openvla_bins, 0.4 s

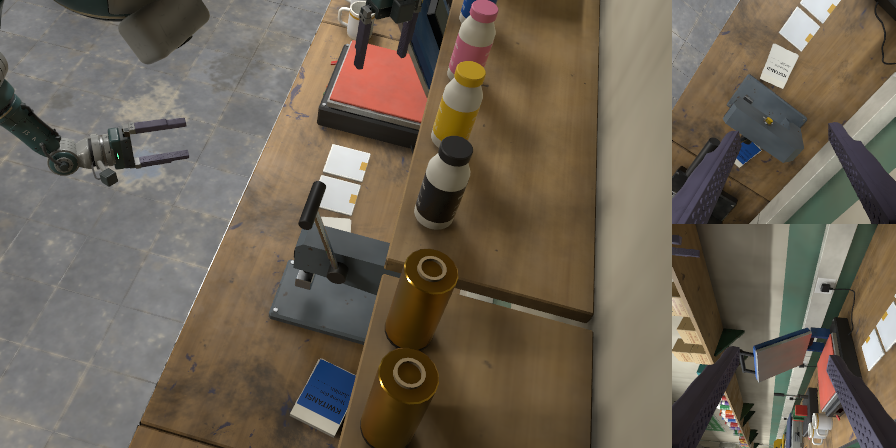R -314 -172 1423, 95 -18 27, -10 62 78, 80. L 81 -301 1253, -12 62 78, 87 -32 39, 80. Camera 1366, 11 -61 -78

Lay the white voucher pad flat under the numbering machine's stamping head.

128 128 128 128 128 128 255 112 145 125 122 126 152 255
